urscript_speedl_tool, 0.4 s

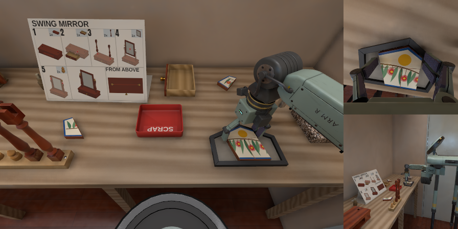R 229 448 306, 0 100 0, 97 0 23, 106. Base. Head 0 49. Camera 476, 0 75 66, 100 0 0

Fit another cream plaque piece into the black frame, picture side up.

speedl(in_tool([0.040, -0.016, -0.080, 0.00, 0.00, -0.18]), a=5)
rq_move(30)
set_base([0.000, 0.000, 0.000])
set_head([0.00, 0.00])
